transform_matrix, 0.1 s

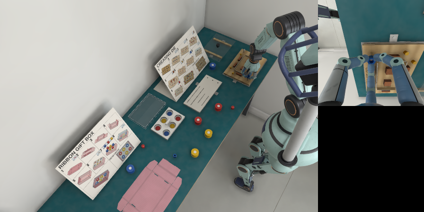R 316 -251 63, 0 -1 -100, 86 -51 0, 14, tips 0 -14 145, 14 7 146, -12 7 145. Base. Camera 52 911 1443, 38 -39 -84, -80 -59 -8
matrix: 0.515 0.857 0.001 0.316 0.857 -0.515 -0.005 -0.251 -0.004 0.003 -1.000 0.063; gripper: 0.014; thumb: 0.000 -0.014 0.145; index: 0.014 0.007 0.146; middle: -0.012 0.007 0.145
base: 0.000 0.000 0.000

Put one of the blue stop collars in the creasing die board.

matrix: 0.515 0.857 0.002 0.316 0.857 -0.515 -0.005 -0.252 -0.004 0.004 -1.000 0.058; gripper: 0.000; thumb: 0.000 -0.005 0.141; index: -0.001 -0.001 0.138; middle: 0.001 0.002 0.138
